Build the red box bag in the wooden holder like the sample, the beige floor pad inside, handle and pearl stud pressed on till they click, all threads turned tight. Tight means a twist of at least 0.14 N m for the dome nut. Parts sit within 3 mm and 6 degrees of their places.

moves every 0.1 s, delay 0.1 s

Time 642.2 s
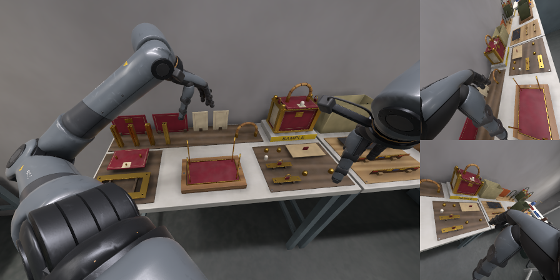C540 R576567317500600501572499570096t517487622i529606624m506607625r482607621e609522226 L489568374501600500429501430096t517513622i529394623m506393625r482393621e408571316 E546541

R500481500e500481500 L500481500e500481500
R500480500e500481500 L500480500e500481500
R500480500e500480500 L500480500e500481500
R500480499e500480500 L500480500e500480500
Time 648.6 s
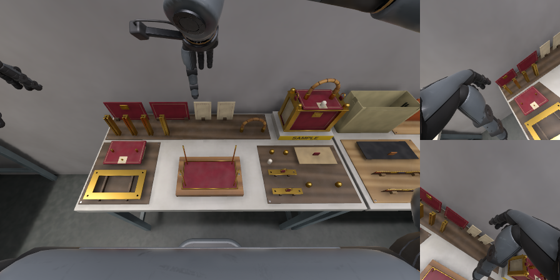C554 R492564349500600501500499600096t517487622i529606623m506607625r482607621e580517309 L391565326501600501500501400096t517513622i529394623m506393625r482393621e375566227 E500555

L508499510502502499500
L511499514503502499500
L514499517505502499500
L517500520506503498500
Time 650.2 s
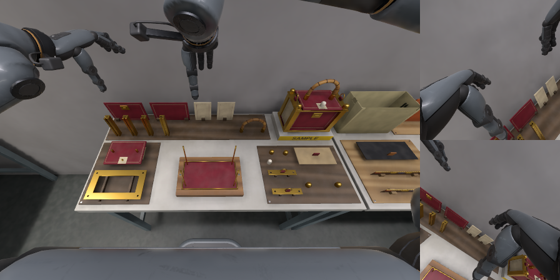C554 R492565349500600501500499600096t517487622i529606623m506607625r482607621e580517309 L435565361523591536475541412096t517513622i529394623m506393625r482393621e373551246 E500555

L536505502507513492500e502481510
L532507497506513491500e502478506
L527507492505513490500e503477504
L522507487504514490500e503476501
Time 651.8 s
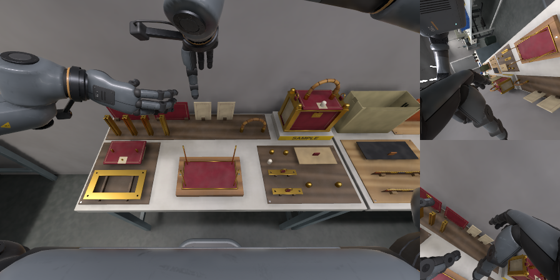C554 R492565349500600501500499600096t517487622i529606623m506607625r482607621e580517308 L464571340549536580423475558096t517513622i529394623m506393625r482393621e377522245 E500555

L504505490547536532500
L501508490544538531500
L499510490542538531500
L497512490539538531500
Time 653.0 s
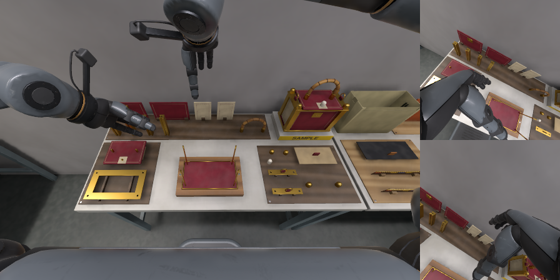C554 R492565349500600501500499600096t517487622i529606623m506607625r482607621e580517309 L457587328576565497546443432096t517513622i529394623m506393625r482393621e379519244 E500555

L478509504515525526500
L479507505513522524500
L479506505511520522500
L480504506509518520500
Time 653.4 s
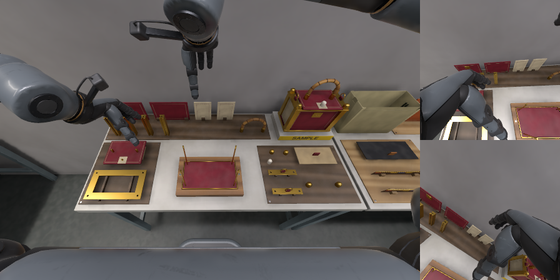C554 R492565349500600501500499600096t517487622i529606623m506607625r482607621e580517309 L446592329543590492530477408096t517513622i529394623m506393625r482393621e379518244 E500555

L482502506507516519500
L485501506506513516500
L487500505505511513500
L489500504504508511500
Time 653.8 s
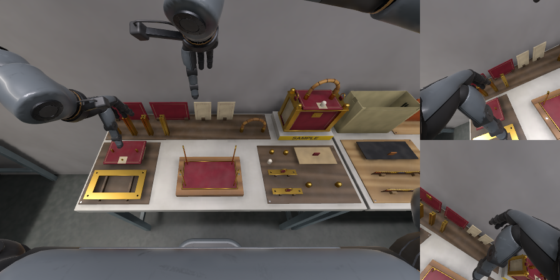C554 R492565349500600501500499600096t517487622i529606623m506607625r482607621e580517309 L437594332515599496511494401096t517513622i529394623m506393625r482393621e379517244 E500555

L492500503503506509500
L495500502502504506500
L497500501501502503500
L499500501501501501500
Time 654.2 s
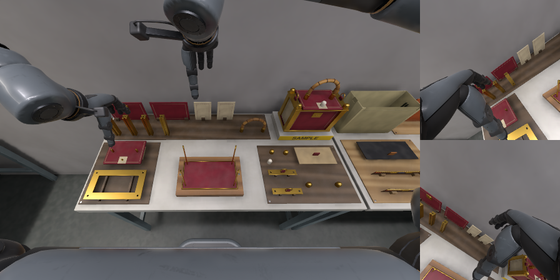C554 R492565349500600501500499600096t517487622i529606623m506607625r482607621e580517309 L433594334501600499501499400096t517513622i529394623m506393625r482393621e379517244 E500555

hold
hold
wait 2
Lr501513502
Lr504545493
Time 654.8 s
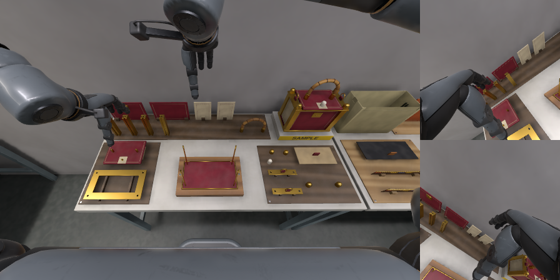C554 R492565349500600501500499600096t517487622i529606623m506607625r482607621e580517309 L433594334500600500500500400096t517513622i529394623m506393625r482393621e379517244 E500555

Lr505560469
Lr503547451
Lr501521456
hold
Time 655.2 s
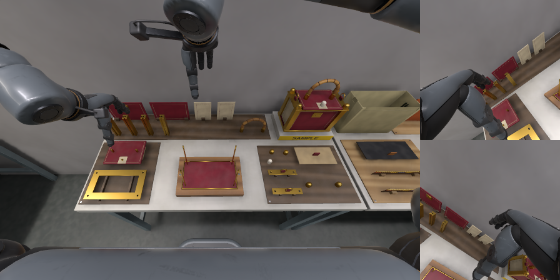C554 R492565349500600501500499600096t517487622i529606623m506607625r482607621e580517309 L433594334500600500501500400096t517513622i529394623m506393625r487455591e379517244 E500555

hold
Lr500500497
hold
Rr501487501
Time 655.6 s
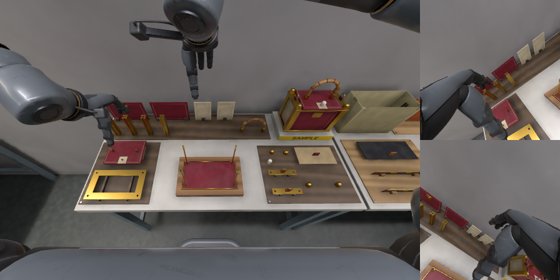C554 R492565349500600501500499600096t517487622i529606623m506607625r482607621e580517309 L433594334500600500501500400096t517513622i529394623m506393625r487460568e379517244 E500555

Rr503461495
Rr505440469
Rr503450452
Rr501476454
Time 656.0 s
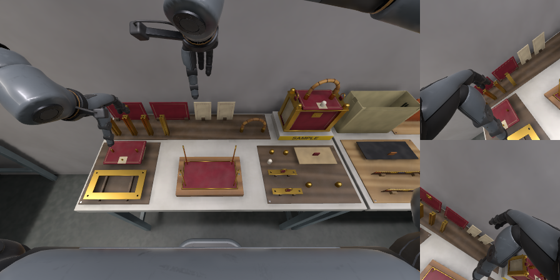C554 R492565349500600501500499600096t517487622i529606623m506607625r487552603e580517309 L433594334500600500501500400096t517513622i529394623m506393625r487460567e379517244 E500555

hold
hold
R500489500t500501500i500499500m500499500
R502478500t500506502i499494501m500493500
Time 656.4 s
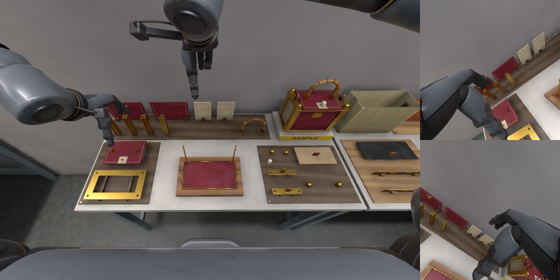C554 R492564349500600501500499600096t517487622i529606624m506607625r487540567e580517309 L433594334500600500501500400096t517513622i529394623m506393625r487460567e379517244 E500555

R513475499t500512502i499489501m500488500
R526481498t500514501i499486501m500488500 L500499499
R539502498t500511500i499488500m500488500
R547523498t500509499i499489500m500488500
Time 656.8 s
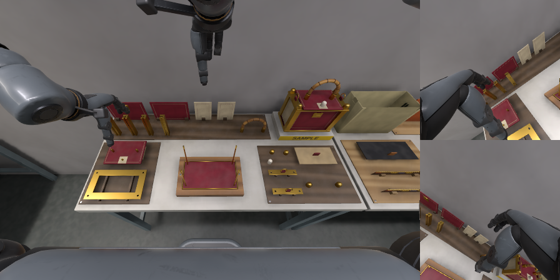C554 R499556349500600501500499600076t517501624i528592625m506594625r487540567e585514305 L433594334500600500501500400096t517513622i529394623m506393625r487460567e380517243 E500555

R550534497t500511500i499489500m500488500
R549535497t500514500i499488500m500488500
R548534497t500512500i499488500m500488500
R548534497t500510500i500495500m500489500
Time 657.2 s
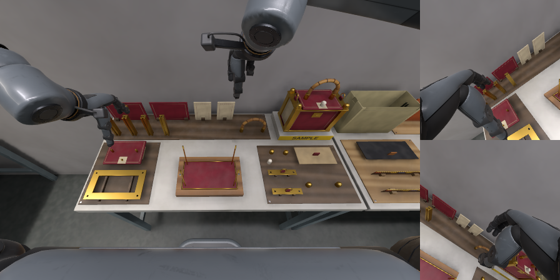C554 R520570347500600501500499600048t517514624i526577625m506579625r487540567e603521295 L432594334500600500501500400096t517513622i529394623m506393625r487460567e379517243 E500555

R548535497t500507500i499495500m500495500
R549535497t500502500m500497500
R549534497t500503500i500497500
R548534498t500505499i500497499m500496499r500500499
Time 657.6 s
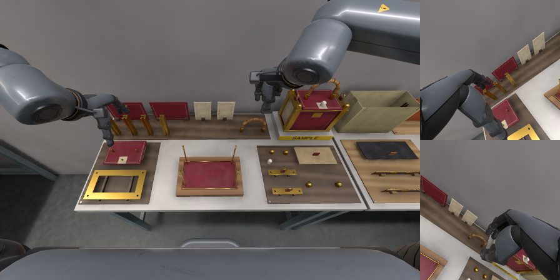C554 R541585347500600501500499600033t517522624i526571625m506571625r487540567e617526279 L432594334500600500500500400096t517513622i529394623m506393625r487460567e379517243 E500555

R548534497t500501500i500499500m500499500
R548534497
R548534497t500499500
R549535497
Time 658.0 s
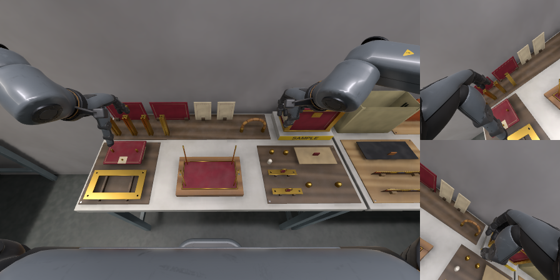C554 R562600346500600501499499600030t517524624i526570625m506569625r487540566e624527263 L432594334500600500500500400096t517513622i529394623m506393625r487460567e379517243 E500555

R549535498
R548535498
R548534497
R549534497
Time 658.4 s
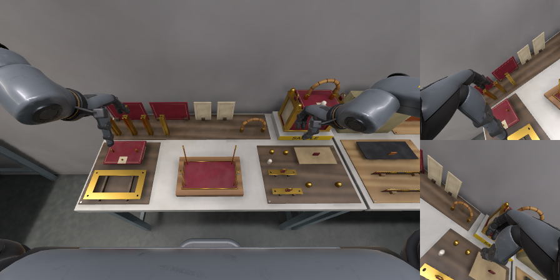C554 R583615345500600501499499600030t517524623i526570625m506570625r487540566e625527254 L432594334500600500501500400096t517513622i529394623m506393625r487460567e379517243 E500555

R549534497
R547535497
R540537498
R531538499
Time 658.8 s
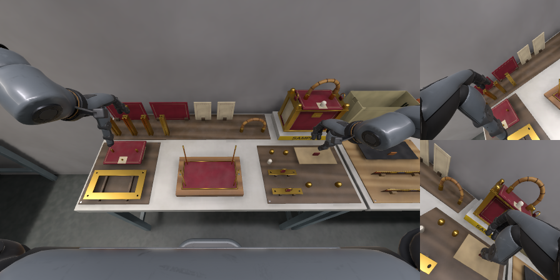C554 R603630344500600500500500600030t517524623i526570625m506570625r487540566e626529252 L432594334500600500501500400096t517513622i529394623m506393625r487460567e379517243 E500555

R518533499
R507524499e500509511
R502512500e499503509
R500503501
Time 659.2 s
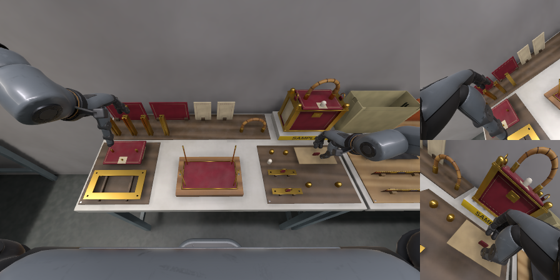C554 R609643343500600501499499600030t517524623i526570625m506570625r487540566e626535257 L432594334500600500501500400096t517513622i529394623m506393625r487460567e379517243 E500555

hold
hold
R500505501t500502500i500496500m500497500
R500511502t500504500i499494500m500495500
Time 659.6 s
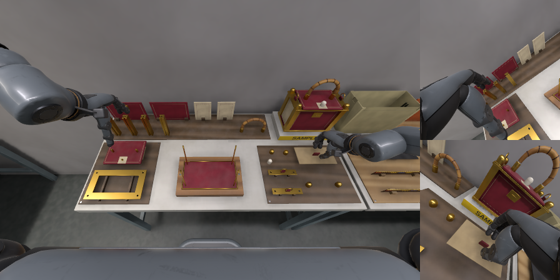C554 R610643344500600501499499600029t517524623i526570625m506570625r487540566e626535258 L432594334500600500501500400096t517513622i529394623m506393625r487460567e379517243 E500555

R500514501i499494500m500495500
R500513501t500504500i499494500m500495500
R500507500t500503500i499494500m500495500
Rt500503501i499494500m500495500
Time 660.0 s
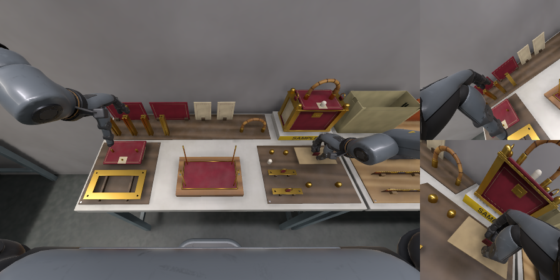C554 R610649344500600501500499600018t517528623i525562625m506563625r487540566e626538261 L432594334500600500501500400096t517513622i529394623m506393625r487460567e379517243 E500555

Rt500503501i499493500m500495500
R500500500t500504500i499493500m500495500
Rt500506500i499494500m500495500
Rt500507500i500496499m500494500
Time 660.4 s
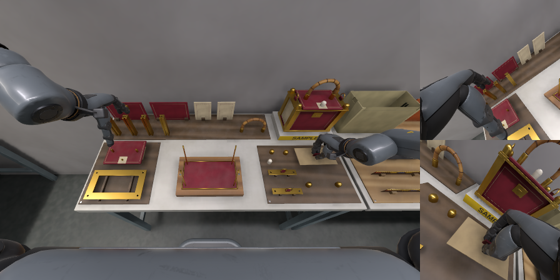C554 R610649344500600501500499600007t517532624i524554626m506557625r487540566e626538261 L432594334500600500501500400096t517513622i529394623m506393625r487460567e379517243 E500555

Rt500506500m500495500
Rt500504499i500496499m500499499
Rt501509496i499492498m500497497r500501498
Rt501515494i499489496m500494496r500500497
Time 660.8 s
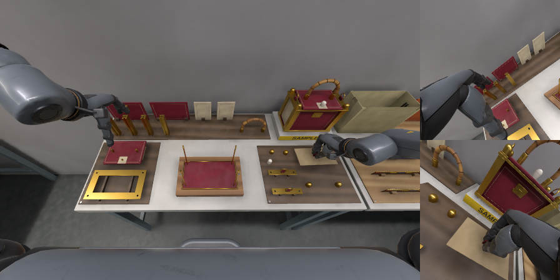C554 R610649344500600501500499600001t517536624i524552625m506554625r487540566e626538261 L432594334500600500501500400096t517513622i529394623m506393625r487460567e379517243 E500555

Rt502516494m500493496r500500497
Rt502517494i499490496r500500497
R500498500m500494497r500500497
R500495500r500500497
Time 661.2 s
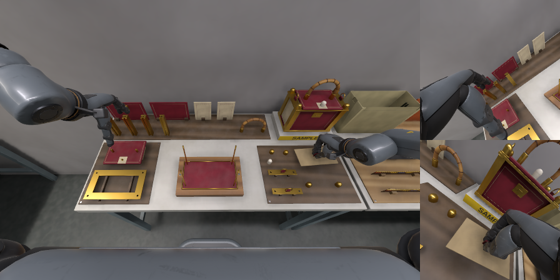C554 R610649344500600501500499600000t517536624i524551625m506553624r487540562e626538261 L432594334500600500501500400096t517513622i529394623m506393625r487460567e379517243 E500555

R500487500r500500497
R498478499
R490467498r500501498
R479461496
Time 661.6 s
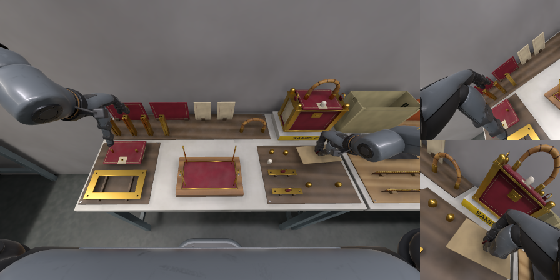C554 R609642344500600501500499600000t516536623i524551625m506553624r487540559e626535258 L432594334500600500501500400096t517513622i529394623m506393625r487460567e379517243 E500555

R465465493
R454472492t503516494r500501499
R450476492
R449477491500499500500
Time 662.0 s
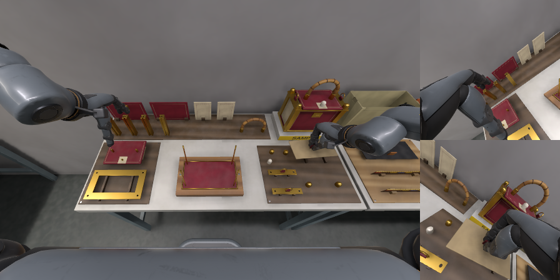C554 R593628341500600501500499600000t517536623i524551625m506553624r487542557e626529252 L432594334500600500501500400096t517513622i529394623m506393625r487460567e379517244 E500555

R449477490
R448478489
R447479490
R447481490
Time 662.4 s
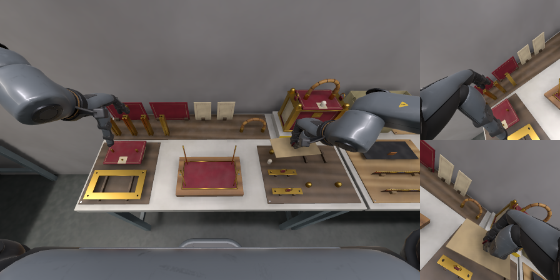C554 R571618336501600502499498600000t517536623i524551625m506553624r487542557e625528254 L432594334500600500501500400096t517513622i529394623m506393625r487460567e379517243 E500555

R446484490e495505531
R446487489
R445489489
R445492489
